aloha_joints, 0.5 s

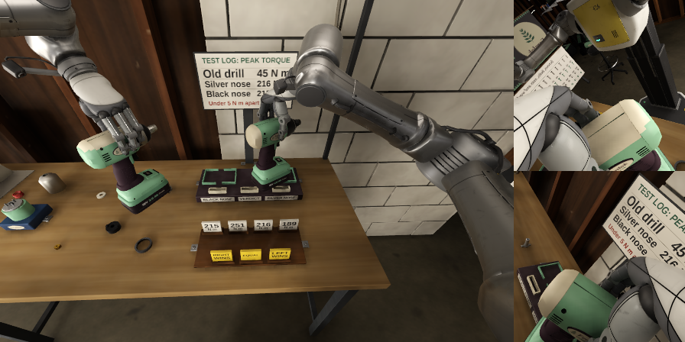R joints 72 45 -43 116 65 -90 46, 647 -66 1249, -1 -1 -100, 86 51 -1, 53, tips 13 18 134, 25 86 135, 7 87 135, -11 87 131. L joints 111 75 -99 90 152 -91 -92, 563 311 1273, -1 0 -100, 58 82 0, 55, tips 13 -14 134, 25 -85 136, 6 -86 136, -11 -86 131. Torso joints 829. Base. Camera 146 -1 1536, 75 -3 -66, -4 -100 0
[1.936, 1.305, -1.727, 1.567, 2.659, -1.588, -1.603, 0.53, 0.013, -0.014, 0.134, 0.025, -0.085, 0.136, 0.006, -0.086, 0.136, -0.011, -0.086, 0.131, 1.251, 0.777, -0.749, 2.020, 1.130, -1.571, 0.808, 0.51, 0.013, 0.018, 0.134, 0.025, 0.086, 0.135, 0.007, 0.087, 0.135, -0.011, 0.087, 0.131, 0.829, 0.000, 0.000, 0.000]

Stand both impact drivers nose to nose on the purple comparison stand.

[2.084, 1.532, -1.896, 1.842, 2.518, -1.074, -0.923, 0.38, 0.017, -0.055, 0.123, 0.023, -0.062, 0.131, 0.006, -0.072, 0.132, -0.011, -0.079, 0.131, 1.408, 0.430, -0.956, 1.685, 0.856, -1.655, 1.170, 0.37, 0.018, 0.058, 0.121, 0.024, 0.063, 0.130, 0.006, 0.074, 0.132, -0.011, 0.081, 0.130, 0.831, 0.000, 0.000, 0.000]
